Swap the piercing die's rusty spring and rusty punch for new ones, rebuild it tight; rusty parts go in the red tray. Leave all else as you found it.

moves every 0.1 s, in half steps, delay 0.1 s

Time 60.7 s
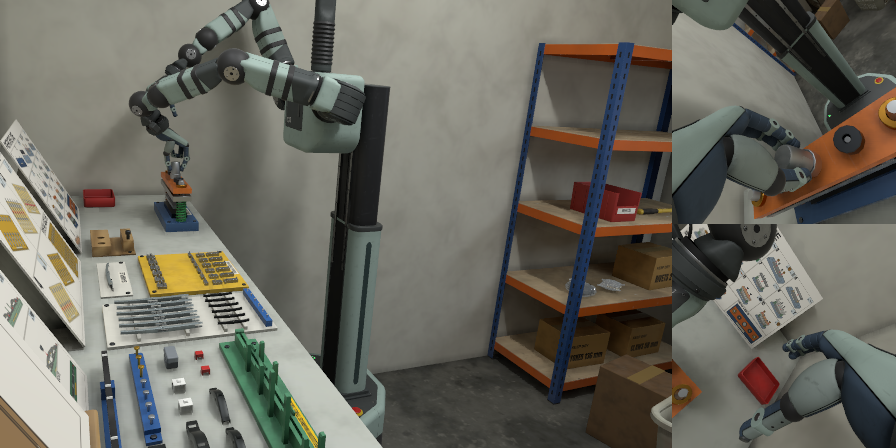C515 R370545688501600500413501450081t513489603i520589604m505590605r491534555e434457743 L392580660500600500421500439019t512481605i521450606m505449606r492466555e437506629

L502498499500492500500t501486497i498508497m500506497r500500497
L502498499500454500500i498509497m500507497
L500498500501412502500t502486497i498510497r500500498
L500498500501394502500r500500498
L499498498500390500500r500500498e539468412
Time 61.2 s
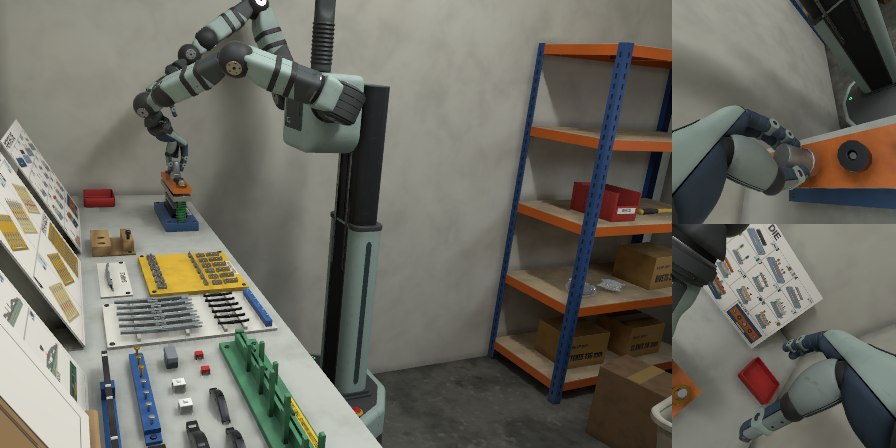C515 R370545688501600500413501450081t513489603i520589604m505590605r491534555e434457743 L392580660500600500454499411018t512480604i521450606m505449605r492466552e439501622

L499498498502388499500r500500498
L499498498501388502500
L499498498501388502500t502486496r500499498
L499498498502390499500
L501498497502390499500
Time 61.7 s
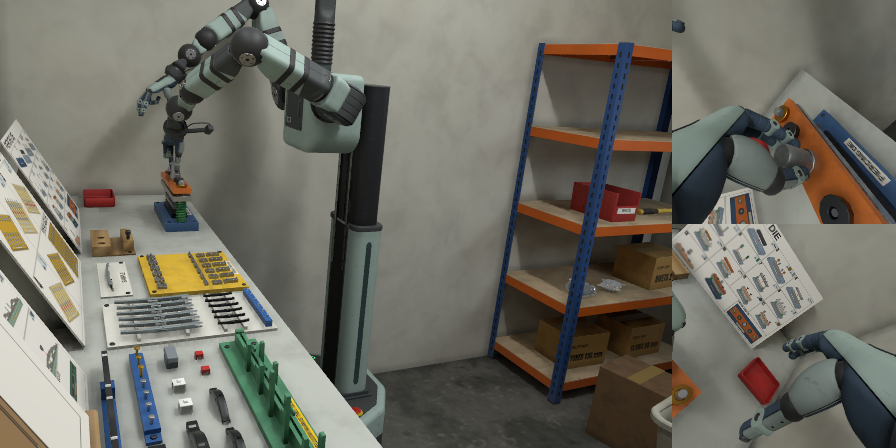C515 R370545688501600500413501450081t513489603i520589604m505590605r491534555e433457743 L391580660500600500553500415018t512480604i521450606m505449605r492466549e450493603

L501498497500390500500
L501498497500392500500r500499499
L502498499500394500500e472486584
L502498499500392500500
L504500499500390500500
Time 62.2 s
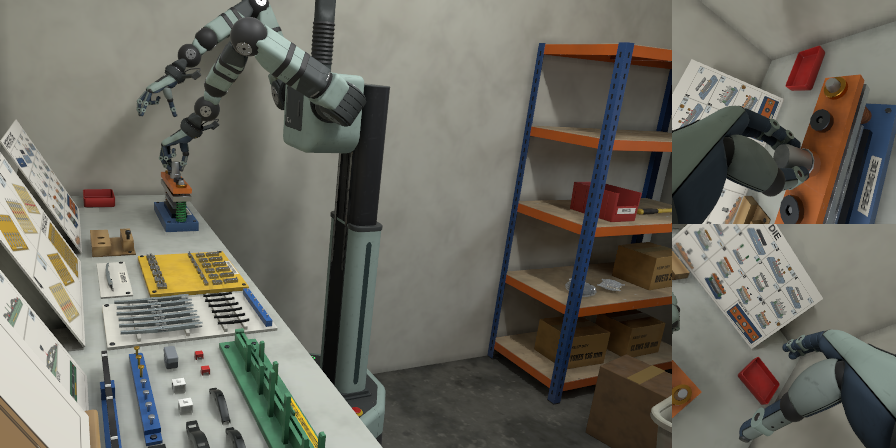C515 R370545688501600500413501450081t513489603i520589604m505590605r491534555e434457743 L391580659500600500600500499018t511480604i521450606m505449605r492464547e448487614

L504500499500390500500
L504498500500394500500
L504498500500430500500
L504496500500472500500
L504496500
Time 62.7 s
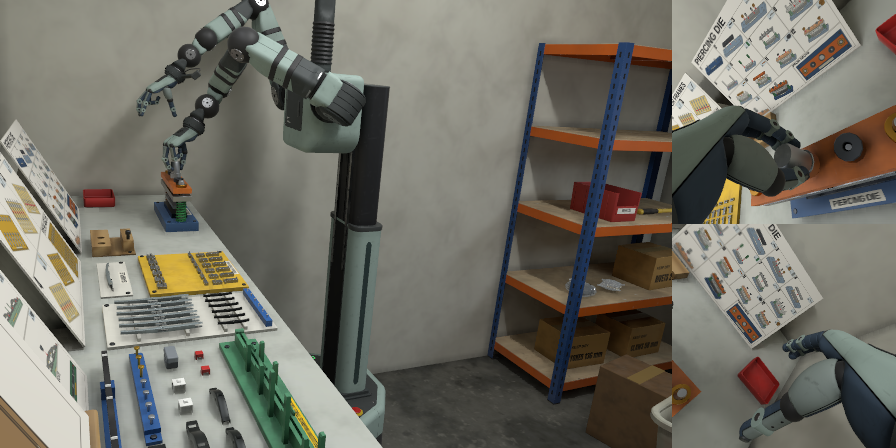C515 R370545688501600500413501450081t513489603i520589604m505590605r491534556e434457742 L390580659499600500569501573018t512480604i520451606m505449605r492464547e442491641

L504494500
Lt502490498i498507497m500505498r500499499
Lt503488498i498508497
Lt503487497m500506497
Lt502485496i498509496m500507497
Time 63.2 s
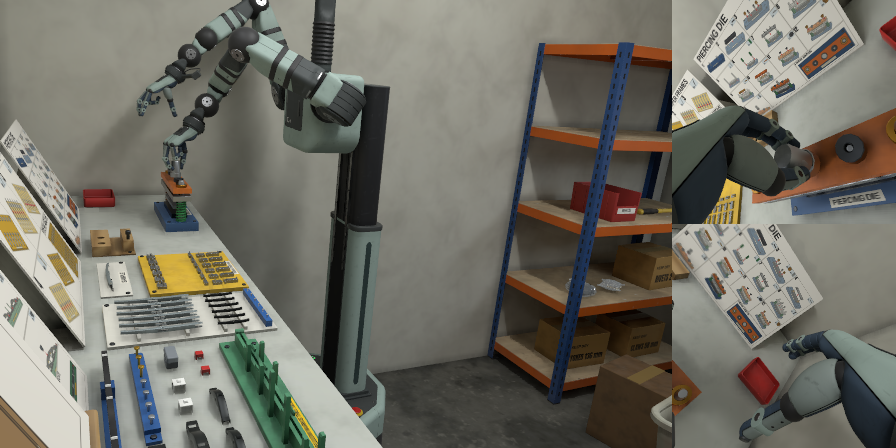C515 R370545688501600500413501450081t513489603i520589604m505590605r491534556e434457743 L390579659500600500569501573018t513481605i520450606m505449605r492463547e442491641

hold
L505486496m499506498
L505468490e514474497
L504462471500508500500e521460477
L505474447500524500500
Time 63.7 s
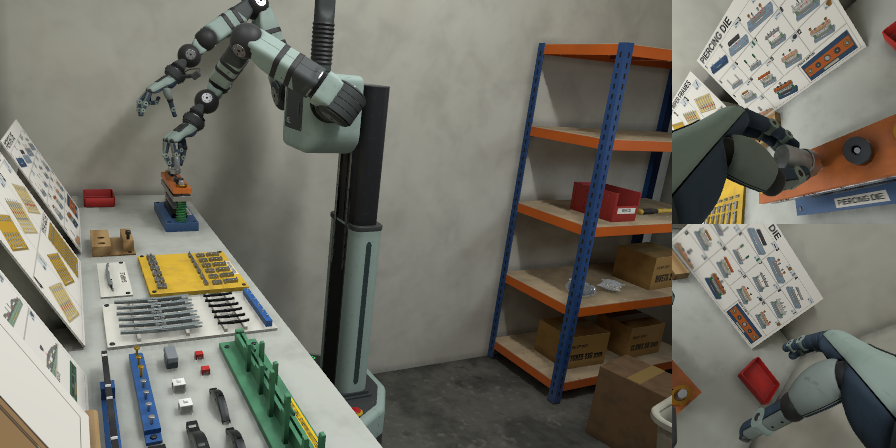C515 R370546688501600500413501450081t513489603i520589604m505590605r491534555e434457743 L391575658500600500569501572018t513480604i520450605m505450605r492463546e443489641

L506490421500538500500
L506504399500548500500
L506514388500554500500
L506518388500554500500
L505528397500552500500
